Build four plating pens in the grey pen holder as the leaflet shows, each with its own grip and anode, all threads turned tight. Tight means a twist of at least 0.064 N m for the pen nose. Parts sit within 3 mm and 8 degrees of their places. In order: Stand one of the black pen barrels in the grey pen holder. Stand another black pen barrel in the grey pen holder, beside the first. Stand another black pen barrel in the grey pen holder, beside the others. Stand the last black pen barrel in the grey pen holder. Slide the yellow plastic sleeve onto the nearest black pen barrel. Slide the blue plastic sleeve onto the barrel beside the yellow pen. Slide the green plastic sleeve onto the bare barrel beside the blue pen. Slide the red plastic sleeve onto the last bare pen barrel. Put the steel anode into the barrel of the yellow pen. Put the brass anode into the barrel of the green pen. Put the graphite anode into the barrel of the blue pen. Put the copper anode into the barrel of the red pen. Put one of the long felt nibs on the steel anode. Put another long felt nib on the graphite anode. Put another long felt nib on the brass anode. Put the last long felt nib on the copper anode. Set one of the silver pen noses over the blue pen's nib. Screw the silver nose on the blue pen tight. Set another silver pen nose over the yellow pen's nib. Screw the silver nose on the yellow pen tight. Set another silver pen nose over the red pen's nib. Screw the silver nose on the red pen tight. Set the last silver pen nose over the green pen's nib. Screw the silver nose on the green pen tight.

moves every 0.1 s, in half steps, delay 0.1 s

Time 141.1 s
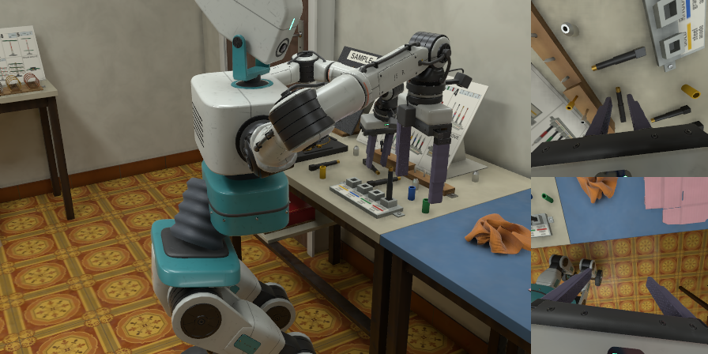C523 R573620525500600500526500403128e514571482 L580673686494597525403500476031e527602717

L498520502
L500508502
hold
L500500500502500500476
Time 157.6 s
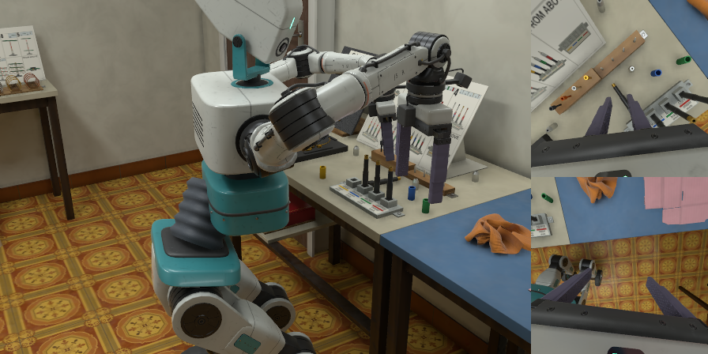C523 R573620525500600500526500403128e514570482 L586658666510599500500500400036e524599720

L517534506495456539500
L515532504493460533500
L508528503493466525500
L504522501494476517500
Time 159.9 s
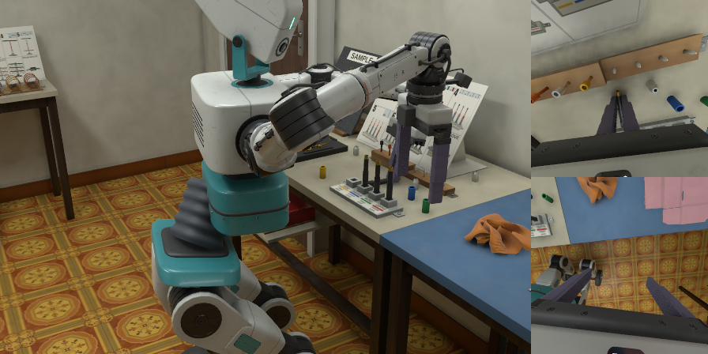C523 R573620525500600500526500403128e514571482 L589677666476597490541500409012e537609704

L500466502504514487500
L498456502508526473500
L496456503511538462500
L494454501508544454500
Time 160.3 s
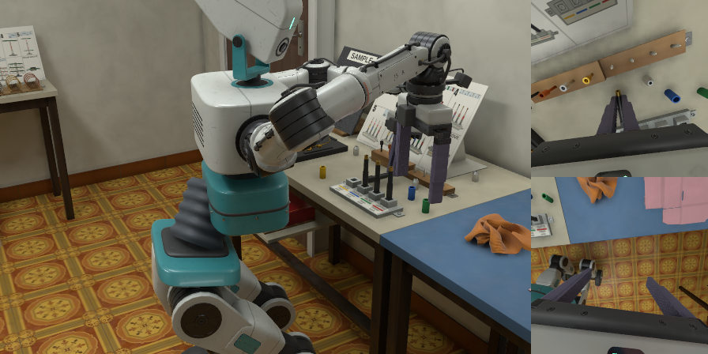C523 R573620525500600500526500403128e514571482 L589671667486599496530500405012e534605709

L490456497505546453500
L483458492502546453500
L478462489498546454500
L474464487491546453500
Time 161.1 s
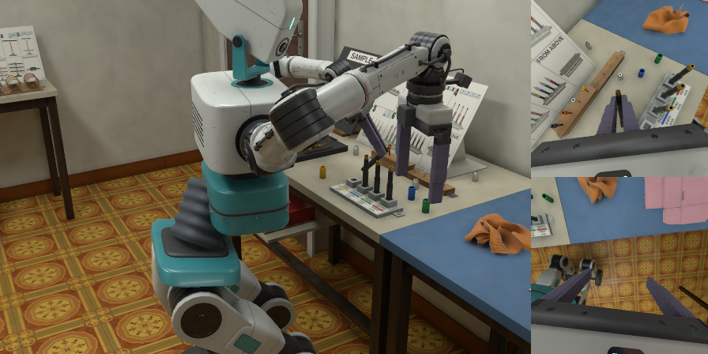C523 R573620525500600500526500403128e514571482 L580653663552583479462500407012e500605736

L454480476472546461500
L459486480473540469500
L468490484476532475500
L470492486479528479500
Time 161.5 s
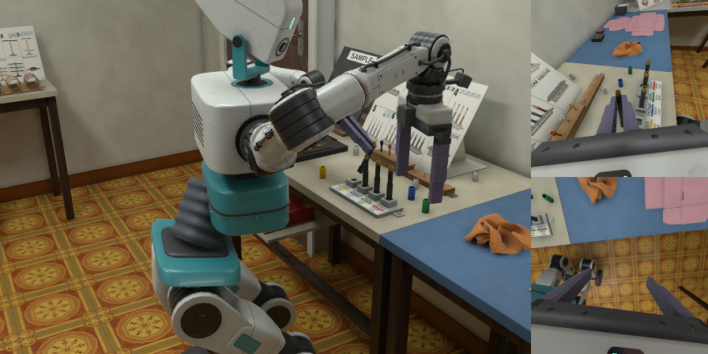C523 R573620525500600500526500403128e514571482 L571649658561559447434500425011e473611743

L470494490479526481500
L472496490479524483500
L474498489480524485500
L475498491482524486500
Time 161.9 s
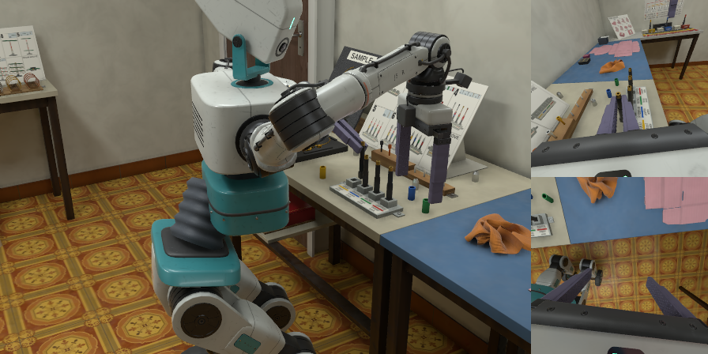C523 R573620525500600500526500403128e514571482 L564648656556541428421499439011e462612742

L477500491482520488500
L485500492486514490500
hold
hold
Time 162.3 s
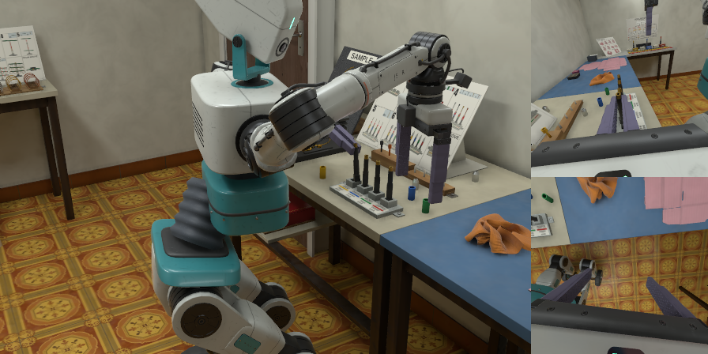C523 R573620525500600500526500403128e514571482 L560648654548526416413500450011e461614742

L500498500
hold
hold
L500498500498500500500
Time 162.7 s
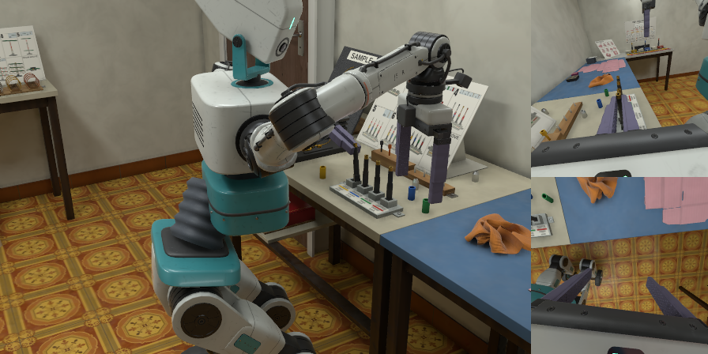C523 R573620525500600500526500403128e514571482 L560648654547526416413500451011e462614742

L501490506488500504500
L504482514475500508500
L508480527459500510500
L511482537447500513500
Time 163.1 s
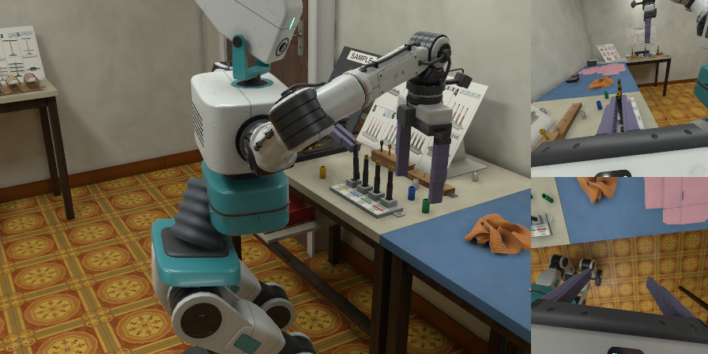C523 R573620525500600500526500403128e514571482 L560646656547519414413493451011e461614742

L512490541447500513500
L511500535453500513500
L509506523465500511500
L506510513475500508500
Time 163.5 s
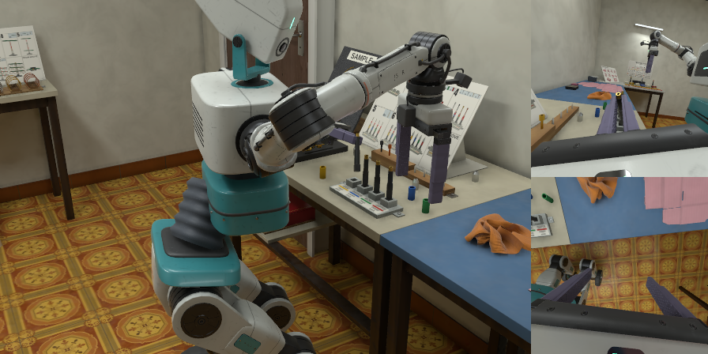C523 R573620525500600500526500403128e514571482 L562644664546491412415467459011e465620742

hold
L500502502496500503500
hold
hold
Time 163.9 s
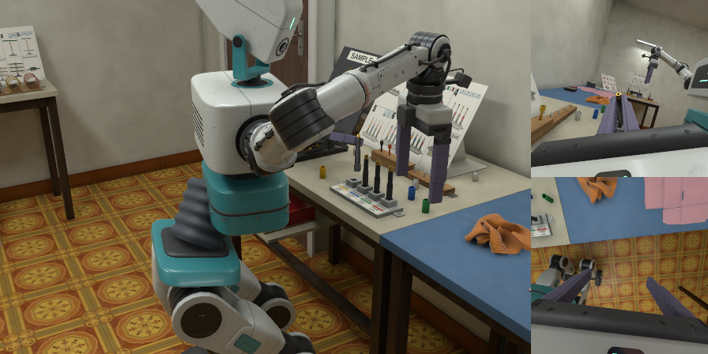C523 R573620525500600500526500403128e514571482 L563645666546482413416460464011e467623741

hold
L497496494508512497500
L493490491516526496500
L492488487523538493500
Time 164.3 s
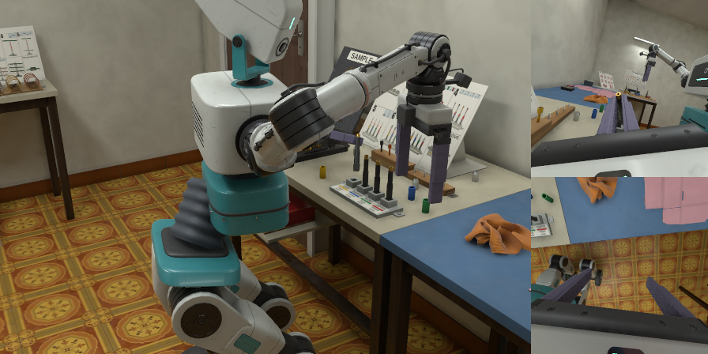C523 R573620525500600500526500403128e514571482 L562644665541485410413462467011e468623741

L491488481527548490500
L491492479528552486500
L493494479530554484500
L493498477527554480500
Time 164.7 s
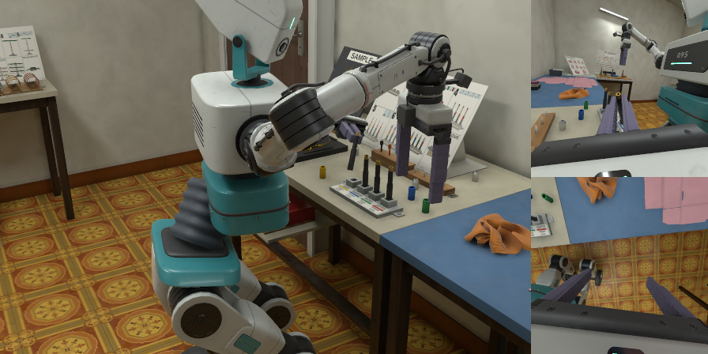C523 R573620525500600500526500403128e514570482 L561642661505502400404474494011e482624740

L493502477525554478500
L495506478523554477500
L497510480520554473500
L498514484517548475500
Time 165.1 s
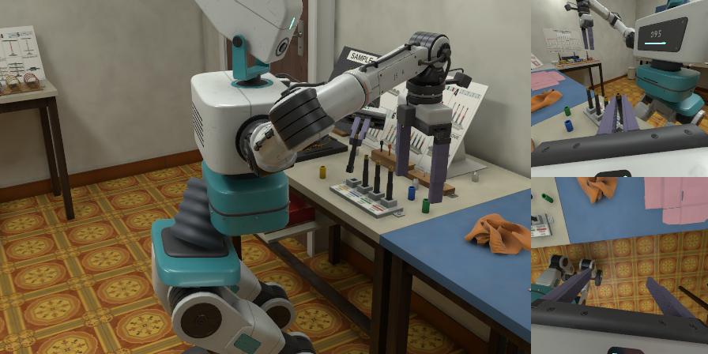C523 R573620525500600500526500403128e514570482 L559643656467523409406488531011e505624733

L496514488513540478500
L497512494508532483500
L497512496504524487500
L500508498503512494500
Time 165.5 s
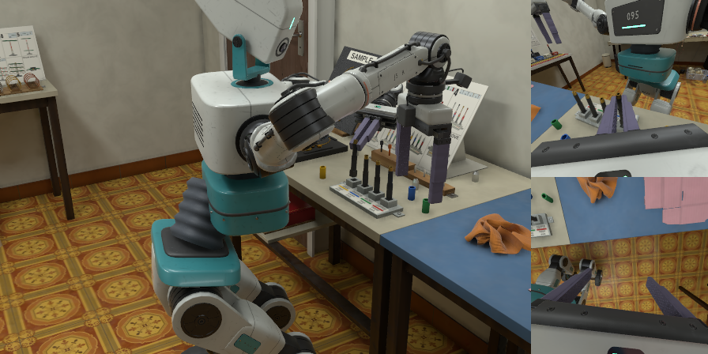C523 R573620525500600500526500403128e514570482 L559646654447537423417498556011e520621723

hold
hold
hold
hold
L500502500500510500500
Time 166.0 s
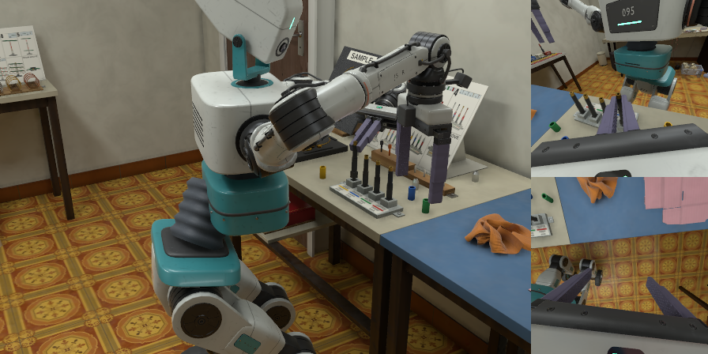C523 R573620525500600500526500403128e514571482 L559646654446539426419499559011e522621721

L500506500500518500500
L500510500500508500500
L500512502500496498500
L498510502500504498500
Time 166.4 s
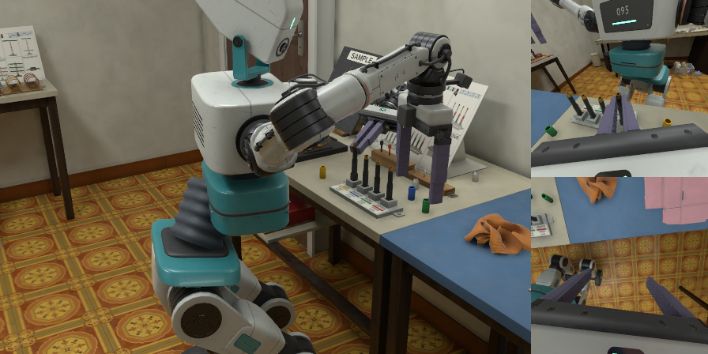C523 R573620525500600500526500403128e514571482 L559648654441539429423499564011e526621717

L498506500500516500500e525486476
L497504496500504502500
L499502496500488500500
L500502498500496500500
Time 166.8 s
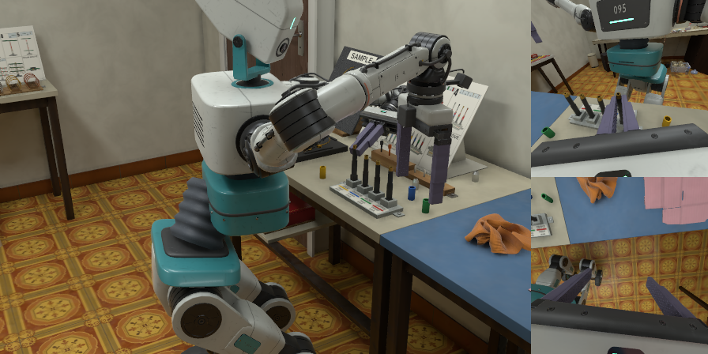C523 R573620525500600500526500403128e514571482 L559649654440539430424499565011e527620716

L502500500500512502500
L502502500500510500500
L500504500500498500500
L500504500498494498500
